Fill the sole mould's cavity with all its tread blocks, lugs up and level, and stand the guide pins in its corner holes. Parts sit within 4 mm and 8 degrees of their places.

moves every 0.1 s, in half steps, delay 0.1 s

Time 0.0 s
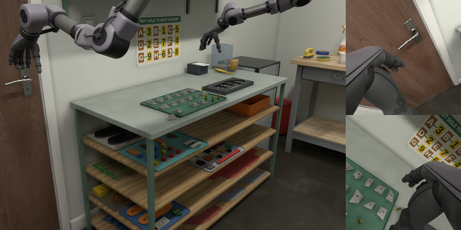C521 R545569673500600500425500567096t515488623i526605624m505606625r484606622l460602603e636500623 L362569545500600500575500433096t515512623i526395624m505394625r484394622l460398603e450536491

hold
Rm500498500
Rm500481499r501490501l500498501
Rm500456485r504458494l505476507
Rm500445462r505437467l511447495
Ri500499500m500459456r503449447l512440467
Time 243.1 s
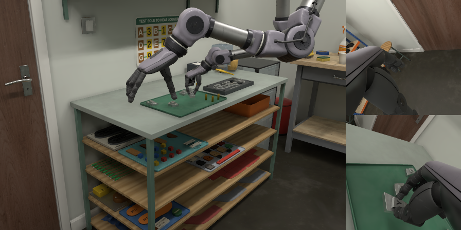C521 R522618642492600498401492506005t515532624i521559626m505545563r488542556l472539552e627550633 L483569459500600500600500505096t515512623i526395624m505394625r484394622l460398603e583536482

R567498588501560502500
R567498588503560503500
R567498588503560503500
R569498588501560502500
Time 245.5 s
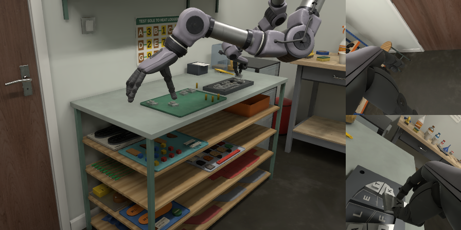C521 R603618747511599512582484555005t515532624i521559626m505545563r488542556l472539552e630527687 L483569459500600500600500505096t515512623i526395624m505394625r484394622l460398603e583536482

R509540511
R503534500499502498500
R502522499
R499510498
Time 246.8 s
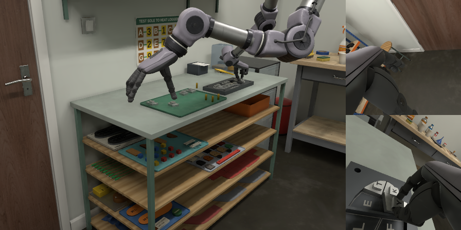C521 R606628751513599511586484548005t515532624i521559626m505545563r488542556l472539552e616534681 L483569459500600500600500505096t515512623i526395624m505394625r484394622l460398603e583536482

hold
R497500500
R499502498
R499502498498500501500
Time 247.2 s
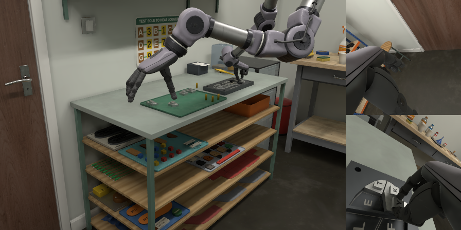C521 R606628751513599511586483548005t515532624i521559626m505545563r488542556l472539552e615534680 L483569459500600500600500505096t515512623i526395624m505394625r484394622l460398603e583536482

R500504500497500503500
R501504502494500505500
R503504500495500507500
R503502500497500505500
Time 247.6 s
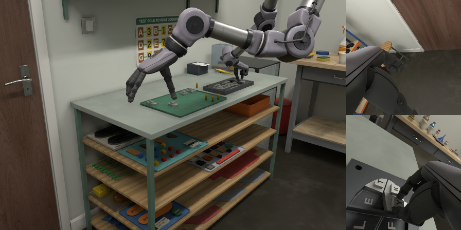C521 R606629751511599508587487548005t515532624i521559626m505545563r488542556l472539552e615534681 L483569459500600500600500505096t515512623i526395624m505394625r484394622l460398603e583536482

hold
hold
R503502503495500504500
R505504503492500509500
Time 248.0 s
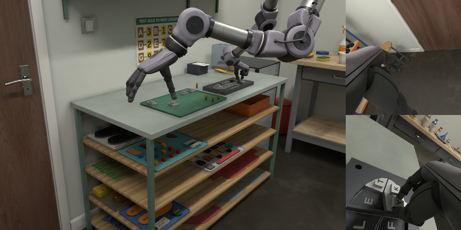C521 R606629751509599507587489548005t515532624i521559626m505545563r488542556l472539552e617533682 L483569459500600500600500505096t515512623i526395624m505394625r484394622l460398603e583536482

R505504503492500509500
R504502499494500508500
R502502499
R502504499
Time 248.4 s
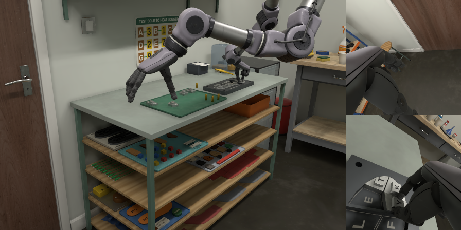C521 R607630751502600502588497548005t515532624i521559626m505545563r488542556l472539552e619532683 L483569459500600500600500505096t515512623i526395624m505394625r484394622l460398603e583536482

R500504497
R500502494
hold
hold
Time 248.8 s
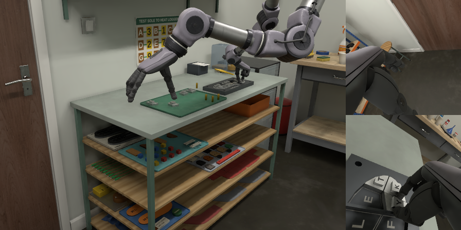C521 R607630751502600502588497548005t516532624i521559626m505545563r488542556l472539552e620532684 L483569459500600500600500505096t515512623i526395624m505394625r484394622l460398603e583536482

Rt500508497m500501499r500501500l500501499
hold
Rt500506498i499493497
Rt501502500i500498499m500499501l500499501
Rt501500500i500501500r500499500
Rt501499500
Ri500501500
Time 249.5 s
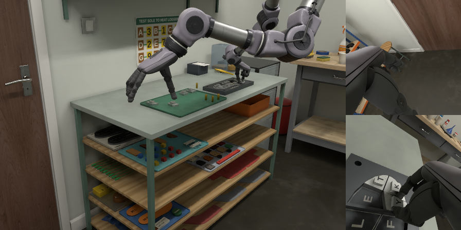C521 R607630750502600502588497548006t516532624i522561626m505544563r488543556l472539552e620532683 L483569459500600500600500505096t515512623i526395624m505394625r484394622l460398603e583536482

Rt500498500
Rt499496501i500502500
Rt499494501i500503500
hold
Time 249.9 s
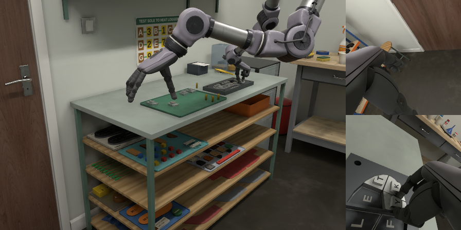C521 R607630750502600502588497548007t516531624i522562626m505544563r488542556l472539552e620532683 L483569459500600500600500505096t515512623i526395624m505394625r484394622l460398603e583536482

Rt500497500i500503500
Rt500501500
R500498500i500503500
R501494502
R501482502t500501500
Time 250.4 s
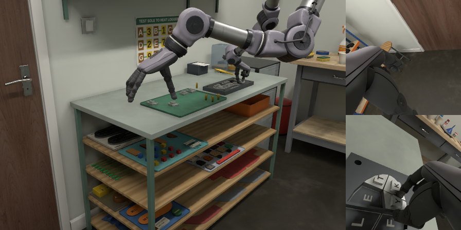C521 R607631750502600502588497548012t515527625i522564625m505544563r488542556l472539552e620532683 L483569459500600500600500505096t515512623i526395624m505394625r484394622l460398603e583536482

R500468500500498500500t500499500i500505501m500500502r500499502l500500501
R488456492500490500500i500503501m500499506r500499505l500499504
R474454475500478500500i500501500m500500506r500498506l500499505
R451468452500460500500t500499500m500500506r500499506l500499505
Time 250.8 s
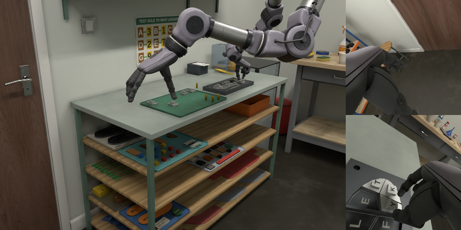C521 R606625750502600503586497551014t515527625i522568626m505544566r488541558l473539553e627527687 L483569459500600500600500505096t515512623i526395624m505394625r484394622l460398603e583536482

R434486435500444500500i500499500m500500505r500499505l500499504
R423498424500436500500i500499500r500500504
R420502421500432500500m500500502
R416502419500430500500m500500501
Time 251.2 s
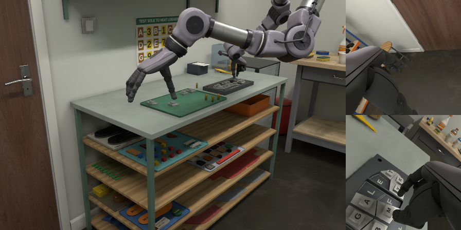C521 R594620738502600504564496577014t515527625i522567626m505544573r489540565l473537559e637525686 L483569459500600500600500505096t515512623i526395624m505394625r484394622l460398603e583536482

R419502420500432500500
R417502421498432501500
R417502421498430501500
R417500421501428502500
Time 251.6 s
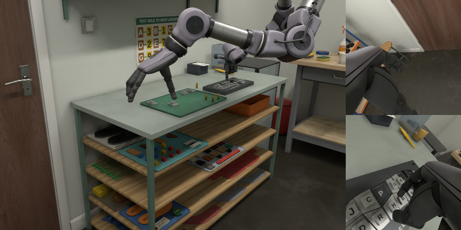C521 R577620722501600504521496598014t515527625i522567626m505544574r489540566l473537559e640531677 L483569459500600500600500505096t515512623i526395624m505394625r484394622l460398603e583536482

R420500421501430502500
R419502420500430503500
R417502424498432501500
R418502422498432501500
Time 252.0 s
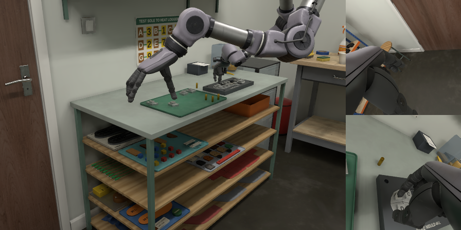C521 R561620706499600504471495596014t515527625i522567626m505544574r489540566l473537559e641537668 L483569459500600500600500505096t515512623i526395624m505394625r484394622l460398603e583536482

R417500421498430501500
R418500422500430503500
R418500422500430503500
R418502422498432501500
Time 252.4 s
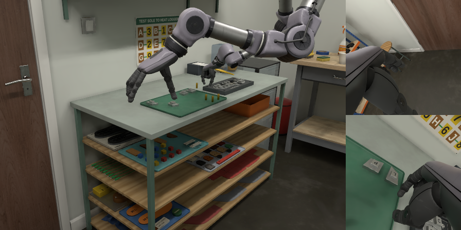C521 R544620690497600503430495571014t515527625i522567626m505544574r489540566l473537559e638541661 L483569459500600500600500505096t515512623i526395624m505394625r484394622l460398603e583536482

R416500422498430501500
R417500424498430501500
R417500424498430501500
R417500421498430501500
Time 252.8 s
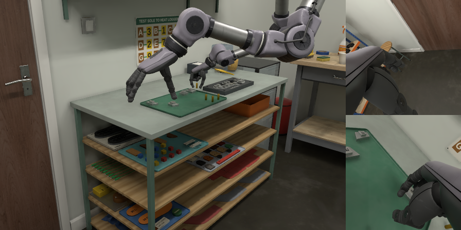C521 R528620674496600501405495530014t515527625i522567626m505544574r489540566l473537559e629546656 L483569459500600500600500505096t515512623i526395624m505394625r484394622l460398603e583536482

R417500421498432501500
R420500424498434501500
R421500425497434500500
R429500435497440500500
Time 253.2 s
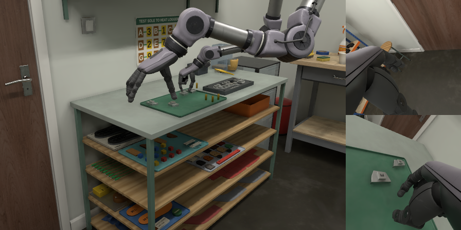C521 R511621658495600499402495483014t515527625i522567626m505544574r489540566l473537559e613549651 L483569459500600500600500505096t515512623i526395624m505394625r484394622l460398603e583536482

R439502444498448501500
R451512455500460500500
R463520463499470498500
R479524478499482498500
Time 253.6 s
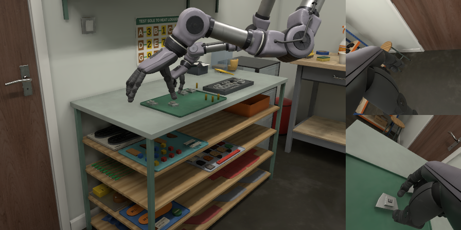C521 R499622647496600497414495448014t515527625i522567626m505544574r489540566l473537559e595548648 L483569459500600500600500505096t515512623i526395624m505394625r484394622l460398603e583536482

R492524494
R500516500
R500506500
hold
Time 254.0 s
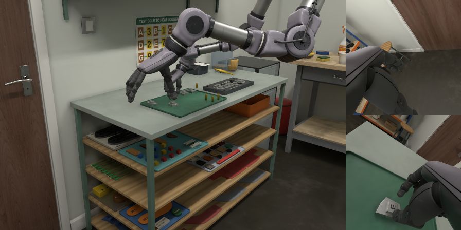C521 R496626644497600496419495442014t515527625i522567626m505544574r489540566l473537559e588546646 L483569459500600500600500505096t515512623i526395624m505394625r484394622l460398603e583536482

hold
R500512500498500501500
R500522500
R498526501
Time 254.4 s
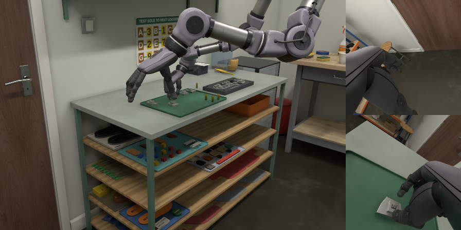C521 R496628644496600496419494442014t515527625i522567626m505544574r489540566l473537559e587546646 L483569459500600500600500505096t515512623i526395624m505394625r484394622l460398603e583536482

R497522500
R500520500
R502516499
R500510500
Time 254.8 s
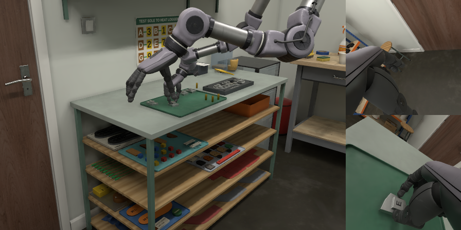C521 R496632644496600496419494442014t515527625i522567626m505544574r489540566l473537559e584545645 L483569459500600500600500505096t515512623i526395624m505394625r484394622l460398603e583536482

hold
hold
Rt500501500i500497500
Ri500494500
hold
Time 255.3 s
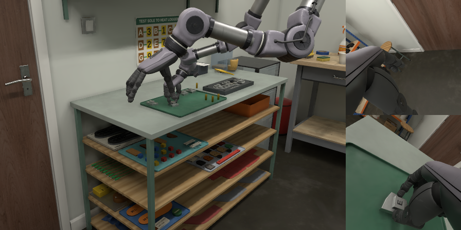C521 R496633644496600496419494442014t515526625i522566626m505544574r489540566l473537559e583545645 L483569459500600500600500505096t515512623i526395624m505394625r484394622l460398603e583536482

Ri500493500
Rt500503499i500497499
Rt500507498i499493497m500500499r500500499
Rt501511498i499489496m500500497r500500497l500500497
Rt501510498
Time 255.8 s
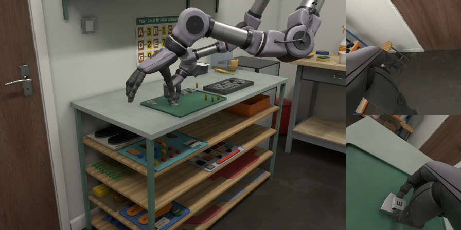C521 R495633644496600496419494442011t515527624i522563626m505544574r489540566l473537559e583545645 L483569459500600500600500505096t515512623i526395624m505394625r484394622l460398603e583536482

Rm500500497r500500497
R503502500m500500497r500500497l500500498
R501500502i499489496m500500497l500500498
Rm500500497r500500497l500500498
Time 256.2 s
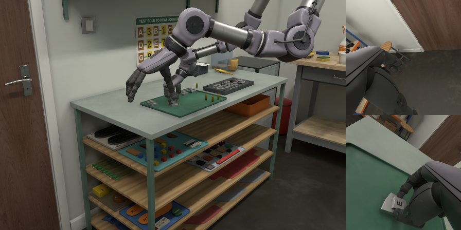C521 R496633644496600496419494442009t515529624i522563626m505544570r489540562l473537556e583545645 L483569459500600500600500505096t515512623i526395624m505394625r484394622l460398603e583536482

R500496500m500500497r500501497l500501498
R500492500
R500484500m500500497r500501498l500501498
R500470500
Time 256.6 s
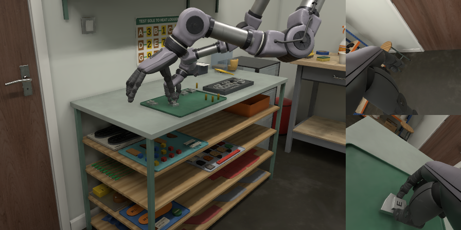C521 R496632644496600496419494442009t515529624i522562626m505544566r488541558l473538553e584545645 L483569459500600500600500505096t515512623i526395624m505394625r484394622l460398603e583536482

R500454500
R500450500m500501498r500501499l500501499
R500452500
R500468500
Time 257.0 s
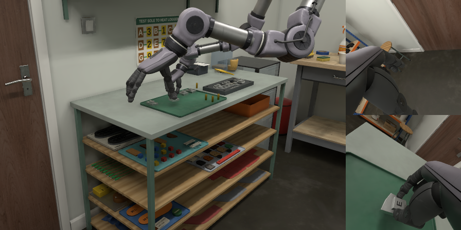C521 R496624644496600496419494442010t515529624i522562626m505544564r488542557l473539552e589547647 L483569459500600500600500505096t515512623i526395624m505394625r484394622l460398603e583536482

hold
hold
hold
B501498496
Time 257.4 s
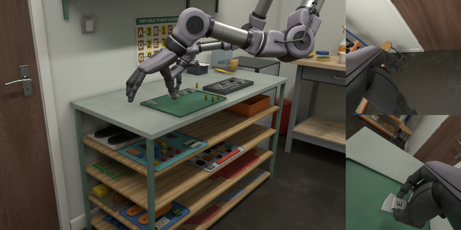C521 R496620644496600496419494442010t515529624i522562626m505545562r488542556l472540551e591547647 L483569459500600500600500505096t515512623i526395624m505394625r484394622l460398603e583536482

B505494486
B511488472
B517482457
B522477444
